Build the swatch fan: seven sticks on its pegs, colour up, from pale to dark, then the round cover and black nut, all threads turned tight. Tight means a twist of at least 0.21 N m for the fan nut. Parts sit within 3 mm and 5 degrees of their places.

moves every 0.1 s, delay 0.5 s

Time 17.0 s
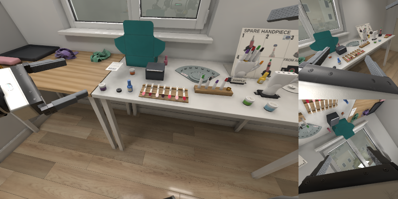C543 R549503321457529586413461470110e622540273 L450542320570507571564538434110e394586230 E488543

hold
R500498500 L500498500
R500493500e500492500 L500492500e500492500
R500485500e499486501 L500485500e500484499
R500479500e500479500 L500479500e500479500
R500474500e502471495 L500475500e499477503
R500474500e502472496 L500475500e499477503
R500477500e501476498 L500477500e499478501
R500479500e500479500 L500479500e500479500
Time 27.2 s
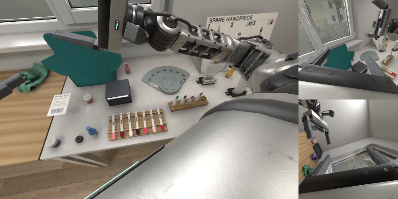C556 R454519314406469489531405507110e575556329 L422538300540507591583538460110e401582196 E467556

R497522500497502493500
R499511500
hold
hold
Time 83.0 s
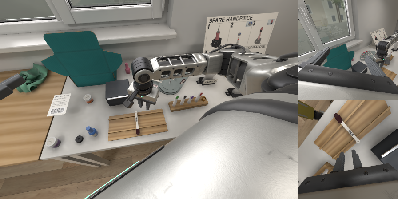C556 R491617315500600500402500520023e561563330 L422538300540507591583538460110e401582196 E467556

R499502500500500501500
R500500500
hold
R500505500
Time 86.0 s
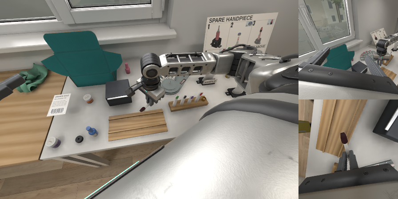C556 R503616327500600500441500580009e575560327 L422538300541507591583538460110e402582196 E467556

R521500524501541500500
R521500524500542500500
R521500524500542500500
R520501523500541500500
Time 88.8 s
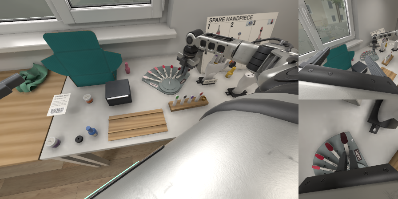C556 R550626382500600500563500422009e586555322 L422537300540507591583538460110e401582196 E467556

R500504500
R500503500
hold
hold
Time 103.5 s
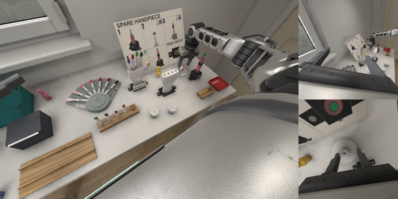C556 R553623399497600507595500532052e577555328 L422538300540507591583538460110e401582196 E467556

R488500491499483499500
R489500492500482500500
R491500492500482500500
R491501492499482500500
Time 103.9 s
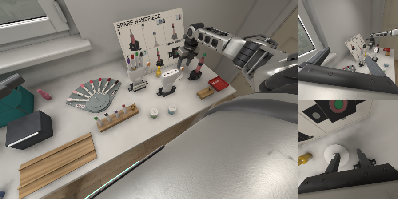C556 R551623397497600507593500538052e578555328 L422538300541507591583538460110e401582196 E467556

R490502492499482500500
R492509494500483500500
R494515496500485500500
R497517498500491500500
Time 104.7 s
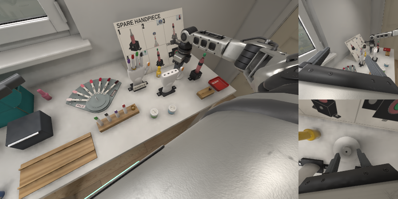C556 R542626390496600504562500579052e579556326 L422538300541507591583538460110e401582196 E467556

R500499501500500500460
R500500501500500500460
R500500500500500500460
R500500500500500500490
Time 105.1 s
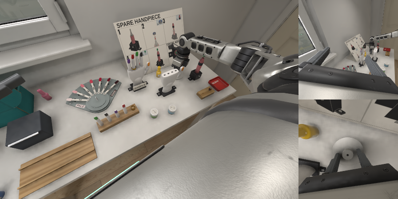C556 R541631389495600503558500582052e578559326 L422538300541507591583538460110e401582196 E467556

R500500500500500500490
R500500500500500500490
hold
hold
hold
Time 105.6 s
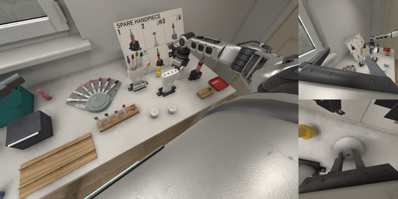C556 R541631390495600503558500582031e578559326 L422538300541507591583538460110e401582196 E467556

hold
R500486500
R500470500
R500456500
R500449500
R500445500e508478504
R499444499
R497444499
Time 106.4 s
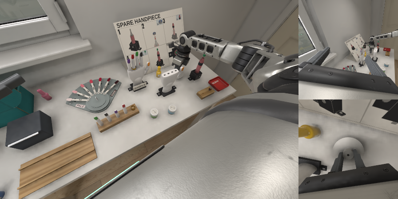C556 R542627389495600503558500582031e578558326 L422538300541507591583538460110e401582196 E467556

R494445498501500502500
R489447495503500504500
R484448492504500506500
R477452488505499507500
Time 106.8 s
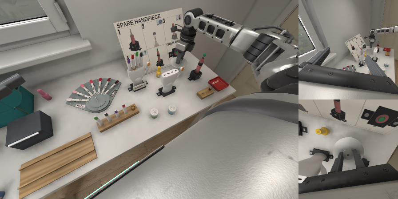C556 R541602389495600504558500582031e584548327 L422538300541507591583538460110e402582196 E467556

R469457485505499508500
R461466482505499509500
R455474479506499509500
R451484477505499507500e490501506
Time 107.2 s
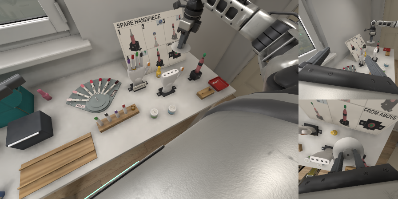C556 R538581388491599507558500582031e585543328 L422538300541507591583538460110e402582196 E467556

R450491477504499506500
R449496477502499504500
R450499476
R450500476500499501500
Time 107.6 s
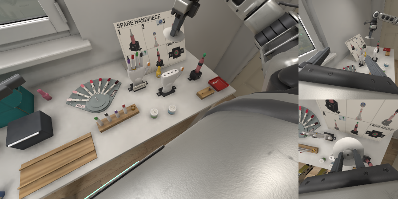C556 R524564381479597515557500582031e584540329 L422538300541507591583538460110e402582196 E467556

R450500476
R450500476500499500500
R450500476500499500500
R450501476499498500500e458494507
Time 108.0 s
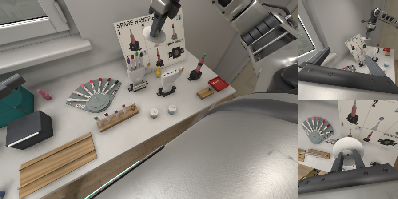C556 R499560369472594519556500583031e573543334 L422538300540507591583538460110e401582196 E467556

R450501476499498499500e458488505
R451503477498499497500e453489502
R452507477497499495500
R453515478496499494500
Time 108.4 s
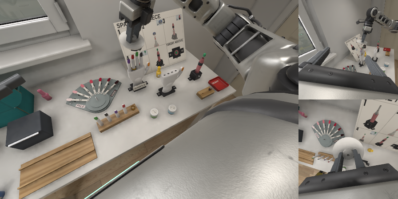C556 R480560360472594519555500584031e560544338 L422538300540507591583539460110e401582196 E467556

R456522479496499494500
R461531481496500493500
R466538484495500493500
R473545487495499493500
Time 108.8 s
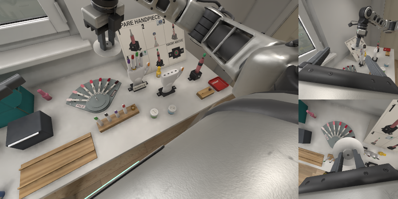C556 R459561349475596516553500585031e540541340 L422538300540507591583538460110e401582196 E467556

R479549490496499493500
R486552493497500495500
R490554495498500497500
R495554498
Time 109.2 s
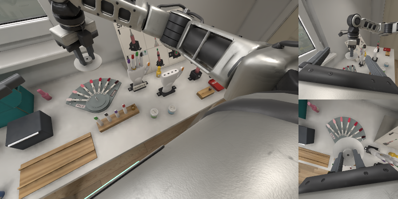C556 R440572340485598509553500585031e519541335 L422538300540507591583539460110e401582196 E467556

R498552499
R499543500500500500500
R500532500
R500517500
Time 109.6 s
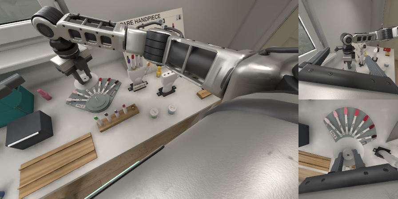C556 R432597336495600503552500585031e505550326 L422538300540507591583538460110e401582196 E467556

hold
hold
hold
R501501500
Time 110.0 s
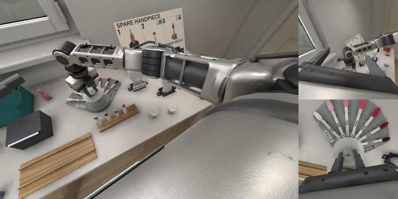C556 R431614336496600503552500586031e504556322 L422538300540507591583538460110e401582196 E467556

R501503500
R500505499
R500505499
R500504500
R500504501
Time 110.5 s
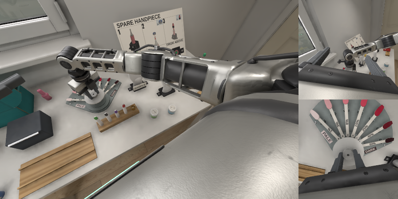C556 R431617336496600503552500586031e504558321 L422538300540507591583538460110e401582196 E467556

R500504500
R500504499
R500503500
hold
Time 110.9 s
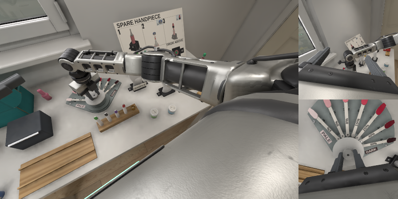C556 R431619336496600503552500586031e504559321 L422538300541507591583538460110e401582196 E467556

R500500500
hold
R500500500
R500504500
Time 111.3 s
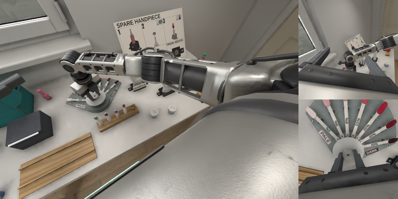C556 R431621336496600503552500586031e504560320 L422538300541507591583538460110e401582196 E467556

R500509500
R500511500
R500510500
R500507500
R500504500
hold
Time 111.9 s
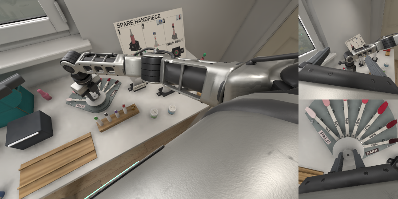C556 R431622336496600503552500586031e504560320 L422538300541507591583538460110e401582196 E467556

hold
hold
R500500500 E508500
E529498
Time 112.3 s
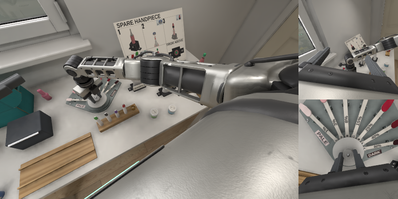C556 R431626336496600503552500585031e503561318 L422538300540507591583538460110e401582196 E467556

E561494
E594491
E621488
E636487
E638486
